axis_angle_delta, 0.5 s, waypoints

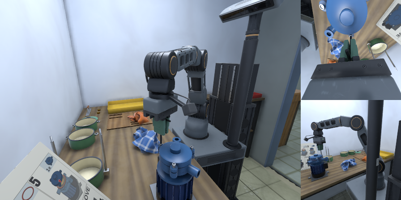R 398 329 237, 0 0 -100, 84 55 0, 5. Base. Camera 510 679 445, -21 -93 -30, -97 23 -2

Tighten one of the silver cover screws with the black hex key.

position: 0.0 0.0 -0.1; rotation: 0.00 0.00 -1.00 58.8; gripper: 0.2
base: 0.0 0.0 0.0
